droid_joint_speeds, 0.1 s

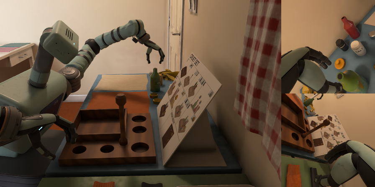R joints 137 142 -80 126 159 -75 -21, 417 -355 173, 38 14 -91, 52 79 34, 40, tips 13 13 104, 18 66 105, 4 65 105. L joints 103 115 -53 99 126 -91 49, 551 462 166, 0 0 -100, -100 -9 0, 46, tips 13 -10 105, 18 -69 105, 4 -69 105. Torso joints 45. Base. Camera 671 -783 482, -15 92 -37, 99 15 -2

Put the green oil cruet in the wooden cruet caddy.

[0.00, 0.00, 0.00, 0.00, 0.00, 0.00, 0.00, 0.51, 0.000, 0.000, 0.000, 0.000, 0.000, 0.000, 0.000, 0.000, 0.000, -0.04, 0.02, -0.04, 0.05, -0.04, 0.10, -0.02, 0.43, 0.000, 0.000, 0.000, 0.000, 0.000, 0.000, 0.000, 0.000, 0.000, 0.000, 0.000, 0.000, 0.00]
